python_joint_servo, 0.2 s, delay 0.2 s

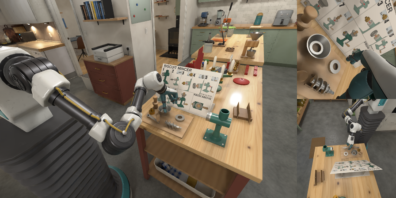R joints -1 51 111 25 -79 17, 420 -494 1007, -13 -31 -94, 99 -14 -9, 96, tips 15 -12 123, 23 106 124, 6 106 125, -10 40 66, -22 39 60. Torso joints 448. Base. Camera -173 -700 1492, 71 42 -56, 46 -89 -8
arm.servo_j([-0.015, 0.893, 1.942, 0.435, -1.378, 0.305])
arm.gripper.move(0.096)
arm.move_thumb(0.015, -0.012, 0.123)
arm.move_index(0.023, 0.106, 0.124)
arm.move_middle(0.006, 0.106, 0.125)
arm.move_ring(-0.010, 0.040, 0.066)
arm.move_little(-0.022, 0.039, 0.060)
torso.move(0.448)
base.move(0.000, 0.000, 0.000)

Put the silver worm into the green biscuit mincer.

arm.servo_j([-0.108, 0.987, 1.974, 0.489, -1.322, 0.338])
arm.move_little(-0.021, 0.039, 0.060)
